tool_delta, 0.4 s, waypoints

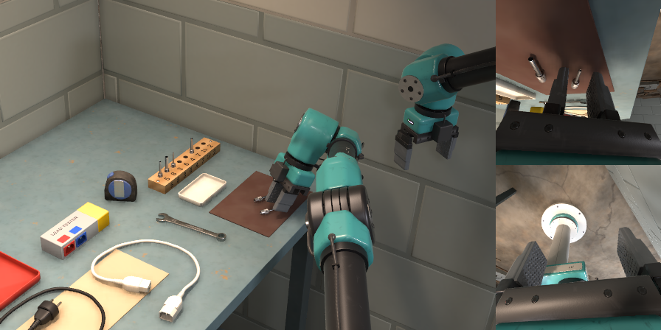R 385 798 1284, 0 100 0, 90 0 44, 94. L 113 1019 1414, -38 91 -19, 44 0 -90, 27. Camera 1047, 2 55 84, 100 -4 0

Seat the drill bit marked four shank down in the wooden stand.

R500500500 L499499508500500500499
